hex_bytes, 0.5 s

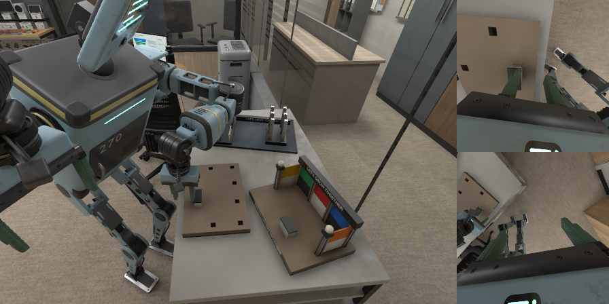R -263 305 226, 1 100 1, -41 1 -91, 110. L -142 609 510, 1 100 0, -100 1 7, 46. Base. Camera 699, 0 63 77, 100 -1 0

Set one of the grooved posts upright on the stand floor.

8008008008008008000006256AB6D580180581CB14800800800
